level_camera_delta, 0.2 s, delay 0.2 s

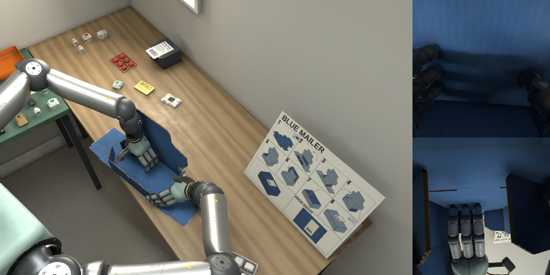R -148 1165 650, -65 60 46, -58 0 -81, 126, tips 0 -83 140, 23 67 147, 0 79 143, -23 82 141. L -256 1180 773, 1 100 -1, -77 1 64, 87, tips 0 53 145, 23 -52 147, 0 -51 146, -23 -51 147. Base. Camera 1200, 0 80 60, 100 0 0

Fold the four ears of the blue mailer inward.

R500502499499500500497t500538511i500483504m500484506r500483507 L500512499498500499485t500491501i500502501m500500500r500501501 B500500500
